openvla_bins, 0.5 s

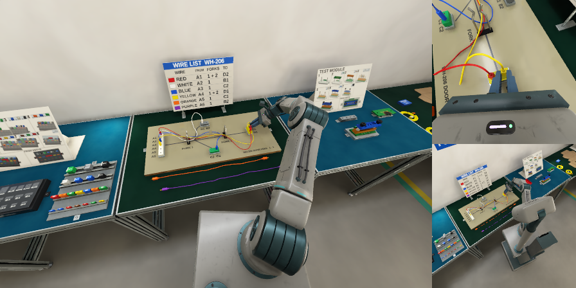R 221 -116 982, -67 44 60, 5 -78 62, 11. Base. Camera 1605, 0 -62 -78

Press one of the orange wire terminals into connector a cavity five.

128 128 128 128 128 128 60 128 128 128
